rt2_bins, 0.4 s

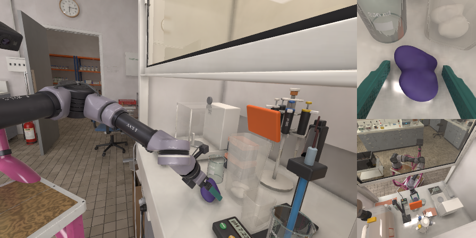R 571 487 20, 36 56 -74, 84 -54 0, 80. Camera 656 -26 404, -39 89 -24, 91 42 6

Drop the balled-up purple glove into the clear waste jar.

0 129 129 127 128 128 128 128
